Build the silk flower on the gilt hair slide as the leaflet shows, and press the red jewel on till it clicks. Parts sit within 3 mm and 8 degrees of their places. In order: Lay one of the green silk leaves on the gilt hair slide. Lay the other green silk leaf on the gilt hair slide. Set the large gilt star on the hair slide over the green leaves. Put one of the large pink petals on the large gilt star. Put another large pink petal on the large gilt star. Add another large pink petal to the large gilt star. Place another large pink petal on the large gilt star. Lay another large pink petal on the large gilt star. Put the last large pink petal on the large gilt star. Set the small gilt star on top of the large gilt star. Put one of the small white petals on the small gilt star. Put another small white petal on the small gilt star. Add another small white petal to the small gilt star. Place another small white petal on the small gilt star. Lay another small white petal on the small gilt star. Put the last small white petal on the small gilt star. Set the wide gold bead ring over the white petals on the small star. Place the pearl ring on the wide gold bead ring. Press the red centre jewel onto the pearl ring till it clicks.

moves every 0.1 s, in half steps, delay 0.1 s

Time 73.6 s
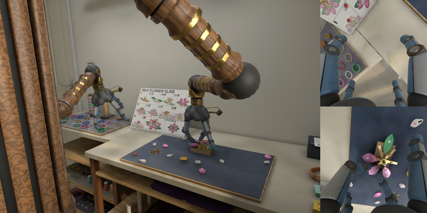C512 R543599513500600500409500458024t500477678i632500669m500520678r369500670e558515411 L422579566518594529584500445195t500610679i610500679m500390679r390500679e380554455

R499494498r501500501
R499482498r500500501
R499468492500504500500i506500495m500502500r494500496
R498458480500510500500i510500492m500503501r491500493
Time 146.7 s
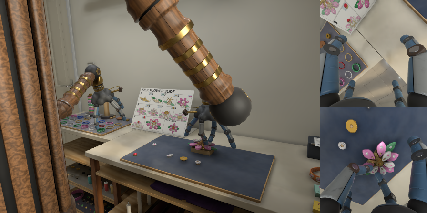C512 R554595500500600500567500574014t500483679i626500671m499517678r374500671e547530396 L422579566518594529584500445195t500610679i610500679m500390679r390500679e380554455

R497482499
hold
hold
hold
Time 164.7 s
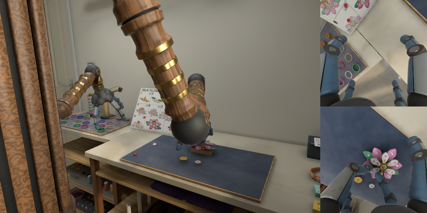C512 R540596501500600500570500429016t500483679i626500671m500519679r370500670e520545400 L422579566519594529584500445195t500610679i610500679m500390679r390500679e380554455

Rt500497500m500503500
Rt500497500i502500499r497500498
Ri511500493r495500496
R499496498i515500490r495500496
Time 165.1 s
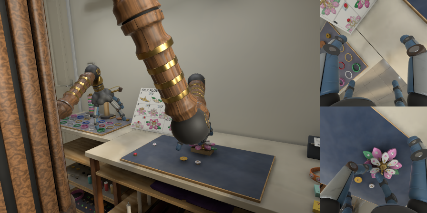C512 R540596500500600500570500429023t500479678i629500670m500521679r368500669e520545400 L422579566519594529584500445195t500610679i610500679m500390679r390500679e380554455

R499486498t500499500i513500491r488500490
R497474499i510500492r486500489
R485470507500494500500i506500495
R467470515500486500500r492500493
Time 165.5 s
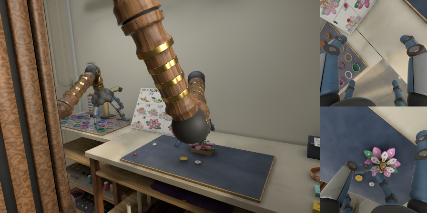C512 R539591501500600500572500430024t500478678i643500660m500522679r359500662e521544401 L422579566519594529584500445195t500610679i610500679m500390679r390500679e380554455

R442480529500474500500i503500498r496500496e514488525
R420490540500466500500r498500498e513486536
R411496545500464500500e509486541
R410498546500464500500e506484546
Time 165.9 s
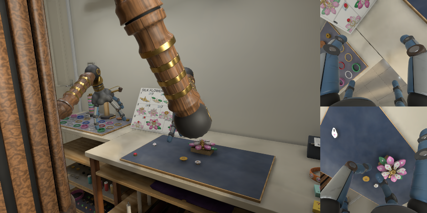C512 R526589508500600500584500446024t500478678i646500657m500522679r355500658e523542406 L422579566518594529584500446195t500610679i610500679m500390679r390500679e380554455

R411498545500464500500e503482549
R411500545503462501500e502480552
R411504543503462501500e500480552
R413510542501464502500e494480554
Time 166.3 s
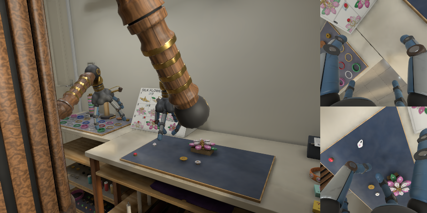C512 R503589520501600499597499476024t500478678i646500657m500522679r354500658e524537420 L422579566518594529584500445195t500610679i610500679m500390679r390500679e380554455

R422526539501466502500e490482549
R435540533503468501500e487486540
R460544519503478501500e490494520
R485538505503490503500
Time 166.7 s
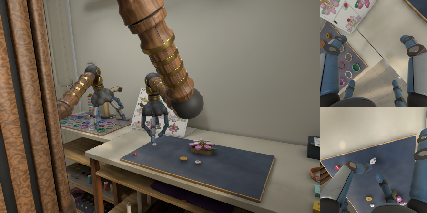C512 R489597528501600499600499499024t500478678i646500657m500522679r354500658e521534429 L422579566519594529584500445195t500610679i610500679m500390679r390500679e380554455

R497522499
R501506497503500501500
hold
hold
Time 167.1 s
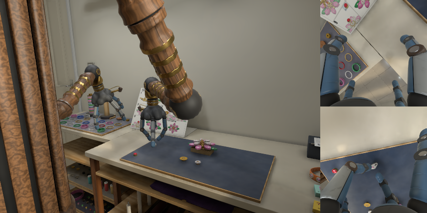C512 R489600528500600500600500500024t500478678i646500657m500522679r354500658e520535429 L422579566519594529584500445195t500610679i610500679m500390679r390500679e380554455

R499514498500502500500t500497500m500503500
R499528496
R499528496500502500500m500502500
R501520497
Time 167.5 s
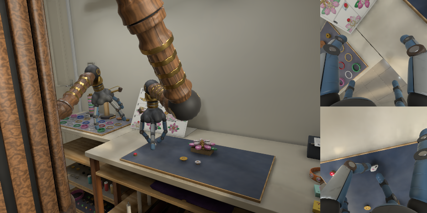C512 R488605528500600500600500499028t500476678i646500657m500524679r354500658e519535428 L422579566519594529584500445195t500610679i610500679m500390679r390500679e380555455

R501512497
R501506497
R501502497
hold
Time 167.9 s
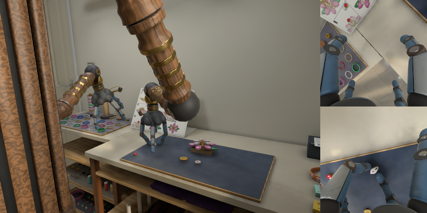C512 R488607528500600500600500499029t500475678i646500657m500524679r354500658e518536428 L422579566519594529584500445195t500610679i610500679m500390679r390500679e380554455

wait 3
Rm500501500
hold
hold
Rt500504500m500496500
hold
Rt500504500m500495500
Rt500504500m500495500
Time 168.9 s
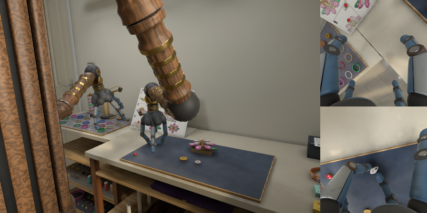C512 R489607528500600500600500499022t500479678i646500657m500521679r354500658e519536428 L422579566519594529584500445195t500610679i610500679m500390679r390500679e380555455

Rt500504500m500495500
Rt500504500m500495500
R499500496t500502499i499500501m500495498r501500501
Rt500503498i496500504m500493496r506500505
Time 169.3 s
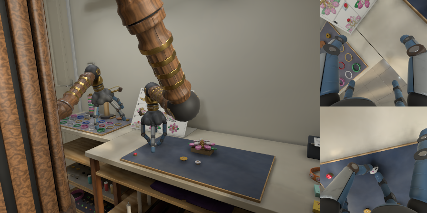C512 R489607528500600500600500499016t500483679i646500657m500519680r354500658e519536428 L422579566519594529584500445195t500610679i610500679m500390679r390500679e380554455

R499490496i493500506r507500506
R501470497t500504498i492500507m500494497r508500506
R512448492t500505498i493500505r508500506e519492500
R528428483500502500500i495500504r508500506e527490492
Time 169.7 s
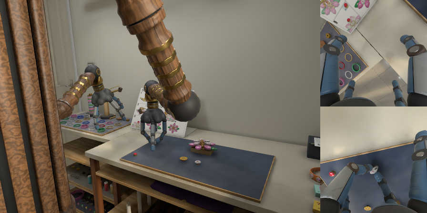C512 R489603527500600500600500499014t500482678i639500663m500516678r362500664e519536428 L422579566519594529584500445195t500610679i610500679m500390679r390500679e380555455

R550430472500504500500r508500505e529496478
R571450459i495500504r507500504e530504463
R585472450498502501500i497500502r505500503e529508451
R593488449498504501500i499500500m500497499r503500502e525508448
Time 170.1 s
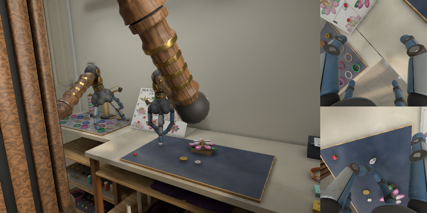C512 R501590521500600501600500497006t500487677i634500667m500512677r371500670e525536421 L422579566519594529584500445195t500610679i610500679m500390679r390500679e380555455

R592498448t500498502i512500490m500503502r482500487e521508447
R575500457497502499500t500498501m500501501r483500488e514506460
R535500478497502499500t500497502m500504502r484500488e510500484
R506500494t500499501i508500493
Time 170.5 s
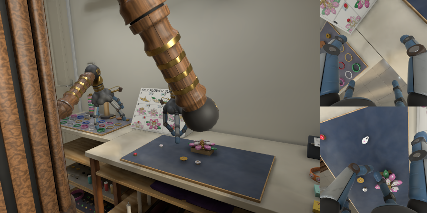C512 R519589511500600501600500495008t500485678i641500662m500513677r357500660e529538409 L422579566519594529584500445195t500610679i610500679m500390679r390500679e380554455

hold
R499498498500500500500t500498500m500503501
Rt500494500m500507501
hold
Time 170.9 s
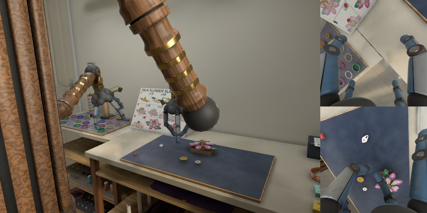C512 R519589511500600500600500495013t500484679i644500659m500516678r354500658e529538409 L422579566519594529584500445195t500610679i610500679m500390679r390500679e380554455

hold
hold
R492490502
R482476508
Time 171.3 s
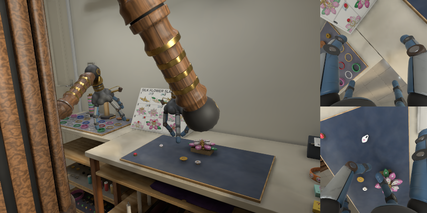C512 R519589511500600500600500495023t500479679i645500659m500522679r354500658e529538409 L422579566519594529584500445195t500610679i610500679m500390679r390500679e380555455

R456476520500498500500
R427490536500496500500
R420524538e482490548
R434558531500498500500e479498534
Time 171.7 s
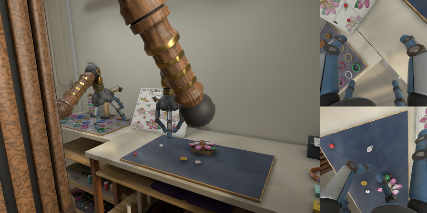C512 R507586517500600500600500496023t500479679i645500659m500522679r354500658e528537416 L422579566518594529584500446195t500610679i610500679m500390679r390500679e380554455

R462566518502498499500e480504515
R485556505e485508500
R497534497
hold
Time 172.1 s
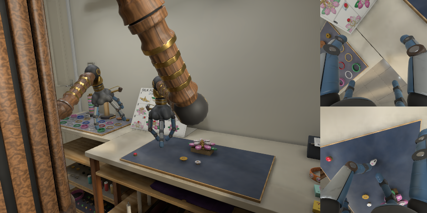C512 R500600521500600499600500497023t500479679i645500659m500522679r354500658e524537420 L422579566519594529584500445195t500610679i610500679m500390679r390500679e380554455

hold
hold
R494506502t500499500m500501500
R487512506t500497500m500503500
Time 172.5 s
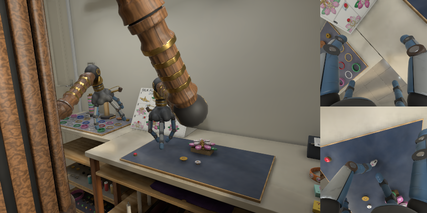C512 R499601521500600500600500497024t500478679i645500659m500522679r354500658e523538420 L422579566519594529584500445195t500610679i610500679m500390679r390500679e380555455

R489514506
R492518502m500502500
R496520499
R499518498
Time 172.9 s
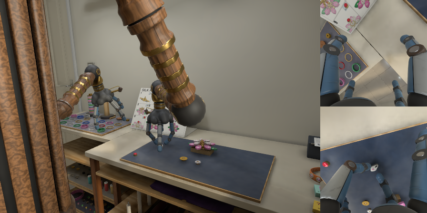C512 R497605522500600500600500497029t500476679i645500659m500524679r354500658e521538421 L422579566519594529584500445195t500610679i610500679m500390679r390500679e380555455

R501512497
R499508498
R499502498
hold
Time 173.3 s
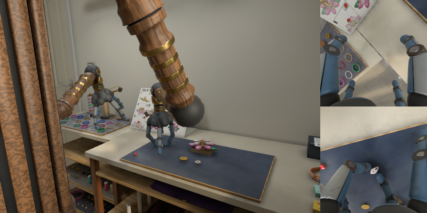C512 R497607522500600500600500497029t500476679i645500659m500524679r354500658e521538421 L422579566519594529584500445195t500610679i610500679m500390679r390500679e380555455

hold
Rt500503500m500497500
Rt500505500m500495500
Rm500495500
Rt500505500m500494500
Rt500505500m500494500
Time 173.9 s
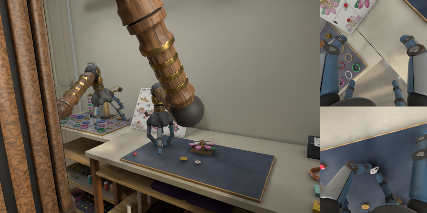C512 R497607522500600500600500497021t500480679i645500659m500521679r354500658e521538420 L422579566519594529584500445195t500610679i610500679m500390679r390500679e380555455

Rt500503498i500500499m500495497r501500501
Rt500504498i497500503m500492496r505500504
Rt500505498i494500505m500492496r507500506
R501496497i495500504m500494498r508500506
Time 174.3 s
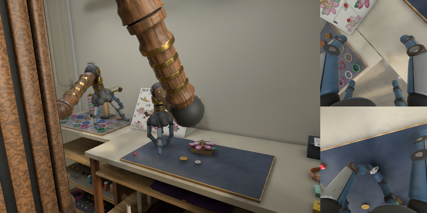C512 R497607522500600500600500497015t500483678i642500661m500517678r355500659e521538420 L422579566519594529584500445195t500610679i610500679m500390679r390500679e380555455

R501478497i496500503r508500506
R505458494i496500503r507500505e514490506
R521436487i495500503r508500505e523490499
R541426477500502500500e525492488
